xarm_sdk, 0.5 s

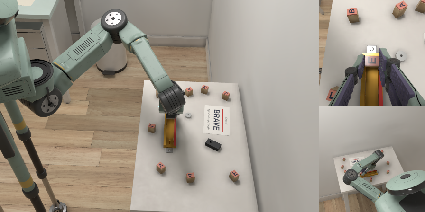R 671 -77 58, 22 53 -82, 93 -38 0, 25. Base. Camera 313 -937 1052, 24 65 -72, 94 -34 0
arm.set_servo_cartesian([671.3, -77.2, 57.7, -179.8, -35.0, 67.6])
arm.set_gripper_position(179)
base.move(0.0, 0.0, 0.0)

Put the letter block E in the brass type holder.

arm.set_servo_cartesian([672.4, -74.1, 45.8, -179.8, -35.0, 67.6])
arm.set_gripper_position(153)
base.move(-0.1, -0.1, 0.0)
